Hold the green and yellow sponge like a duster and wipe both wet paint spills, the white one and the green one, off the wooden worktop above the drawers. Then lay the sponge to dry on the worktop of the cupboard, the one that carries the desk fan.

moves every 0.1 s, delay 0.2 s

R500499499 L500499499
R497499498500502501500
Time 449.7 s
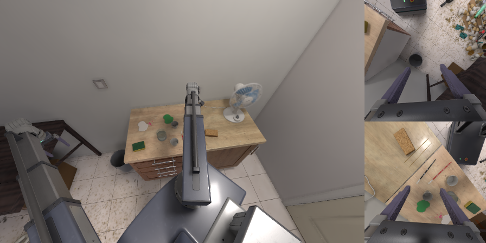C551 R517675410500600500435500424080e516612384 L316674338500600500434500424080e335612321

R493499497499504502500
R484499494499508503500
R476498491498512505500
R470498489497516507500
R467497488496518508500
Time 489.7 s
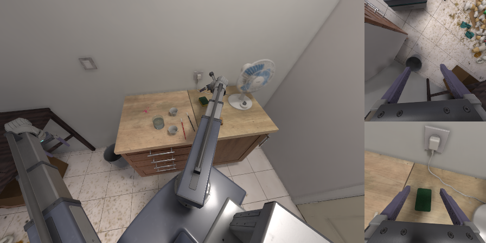C551 R548660459477573565594500533080e554614395 L315677333500600500435500424080e334614317

hold
hold
hold
hold
hold
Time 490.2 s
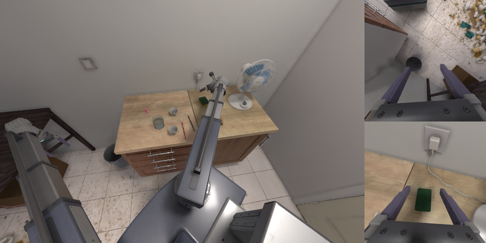C551 R548660459477573565594500533080e554614395 L315677333500600500435500424080e334614317

hold
hold
hold
hold
hold
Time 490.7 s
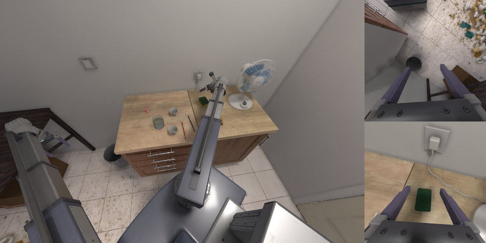C551 R548660459477573565594500533080e554614395 L315677333500600500435500424080e334614317

hold
hold
hold
hold
hold
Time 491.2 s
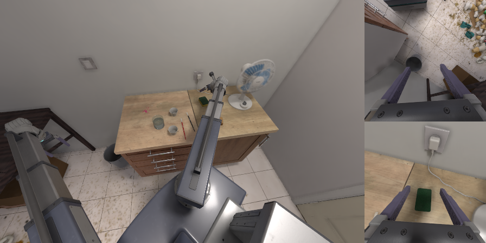C551 R548660459477573565594500533080e554614395 L315677333500600500435500424080e334614317

done
